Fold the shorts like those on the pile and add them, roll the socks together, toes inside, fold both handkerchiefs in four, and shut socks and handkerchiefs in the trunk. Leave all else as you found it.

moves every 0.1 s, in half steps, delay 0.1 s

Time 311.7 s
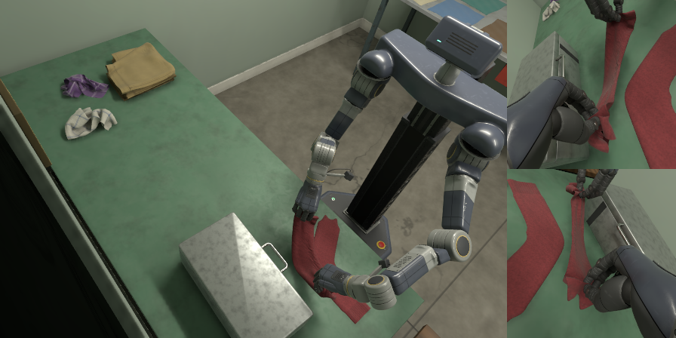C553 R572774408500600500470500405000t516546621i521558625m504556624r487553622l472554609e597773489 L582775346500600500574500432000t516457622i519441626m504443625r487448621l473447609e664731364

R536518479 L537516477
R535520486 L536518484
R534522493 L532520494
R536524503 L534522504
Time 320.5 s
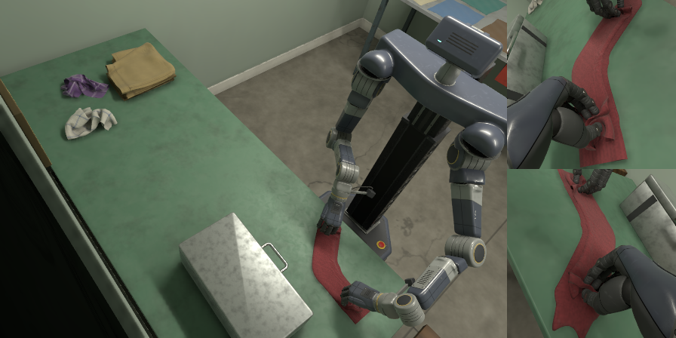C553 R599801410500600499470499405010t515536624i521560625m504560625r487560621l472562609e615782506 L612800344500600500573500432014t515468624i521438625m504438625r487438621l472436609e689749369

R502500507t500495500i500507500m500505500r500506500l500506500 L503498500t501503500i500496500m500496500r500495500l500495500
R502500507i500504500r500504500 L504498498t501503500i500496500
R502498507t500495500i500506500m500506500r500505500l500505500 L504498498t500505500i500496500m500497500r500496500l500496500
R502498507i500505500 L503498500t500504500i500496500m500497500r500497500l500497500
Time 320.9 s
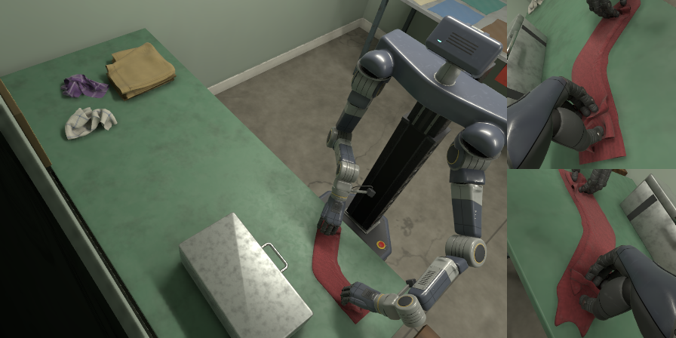C553 R600801411500600499470499405023t515528624i521567625m504566625r487567622l472569609e616782507 L612800343500600500573500432024t515472624i521434625m504433625r487433621l472431609e690749369

R502500507t500495500i500507500m500506500r500505500l500505500 L503498500t500505500i500496500m500496500r500496500l500495500
R502500507t500496500i500504500 L504498498i500496500m500496500r500496500
R502498507t500495500i500504500m500505500r500505500l500505500 L506498500t500505500i500495500m500495500r500495500l500495500
R502500507t500495500i500503500m500504500r500504500l500504500 L504498501
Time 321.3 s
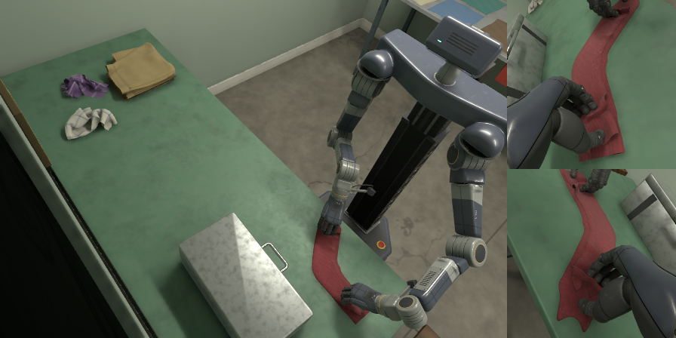C553 R600801412500600499470499405035t515523624i521573625m504572625r487572621l472574610e617782508 L613800342500600500574500432034t515477624i521429625m504428625r487428621l472426609e690749369

R502500507t500495500i500504500m500504500r500504500l500505500 L503500500t500505500i500496500m500496500r500496500l500496500
Rr500503500 L503500500i500497500
R500500506
L501498501
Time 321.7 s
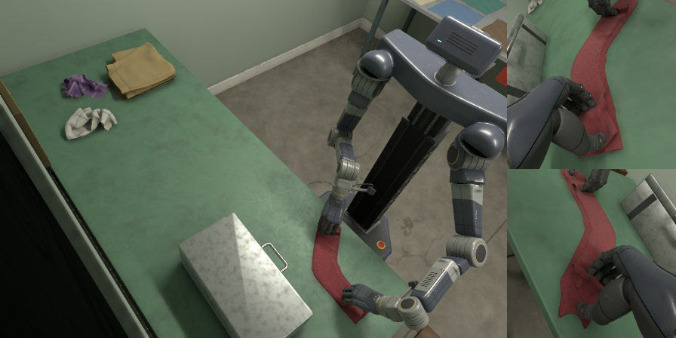C553 R600801413500600499470499405045t515517624i521577625m504576625r487577622l472580610e617782508 L614801342500600500573500432044t515482624i521424625m504424625r487423621l472421609e690749369

R500498503
hold
L500494503
L501474501e505486491
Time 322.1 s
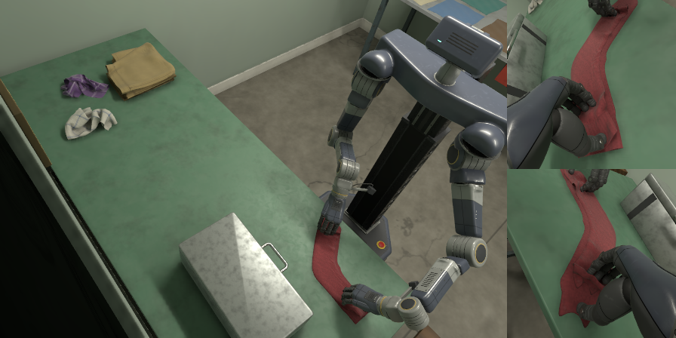C553 R600801413500600499470499405046t515517624i521578625m504577625r487578621l472580610e618782509 L614800341500600500574500432045t515483624i521423625m504423625r487423621l472421609e690749369

L506452500501500501500
L510448501504500504500
L514454499509500508500
L521458500513502515500
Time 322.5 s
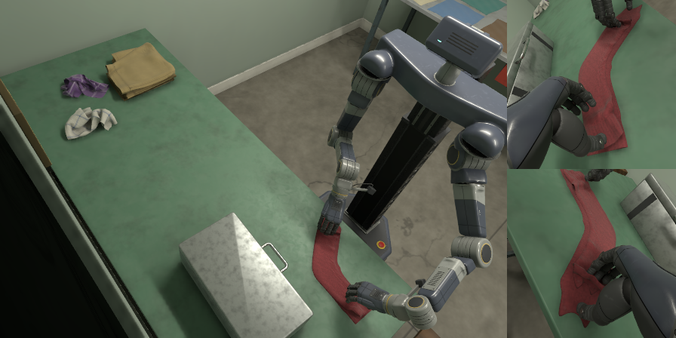C553 R600801413500600499470499405046t515517624i521578625m504577625r487578621l472580610e617782509 L615792341497600502573503432045t515483624i521423625m504423625r487423621l472421609e692746367

L528460502516504518500
L536464505518504519500
L544468508518502519500
L551470512519502518500
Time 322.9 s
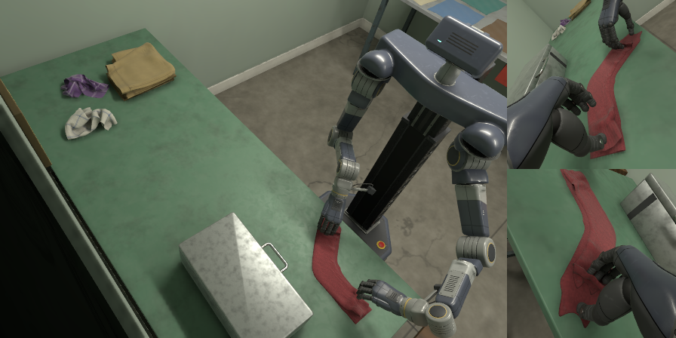C553 R600801413500600499470499405046t515517624i521578625m504577625r487578621l472580610e617782509 L622783342484598515570522432045t515483624i521423625m504423625r487423621l472421609e696747368

L557474514519504518500e535508513
L563478514518504519500
L563484514518502516500
L539490511510502509500
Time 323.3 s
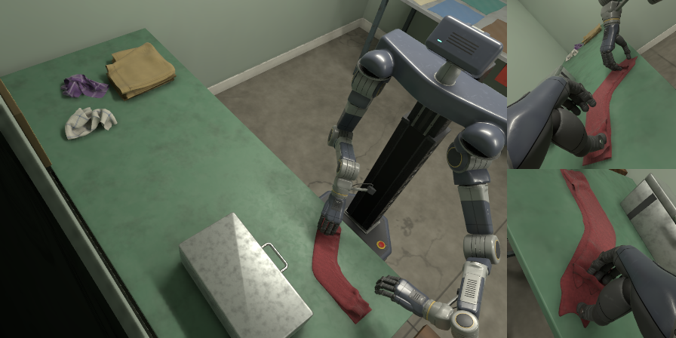C553 R600801413500600499470499405046t515517624i521578625m504577625r487578621l472580610e618782509 L634778345471591528564541435045t515483624i521423625m504423625r487423621l472421609e704750371

L513496506
hold
hold
hold
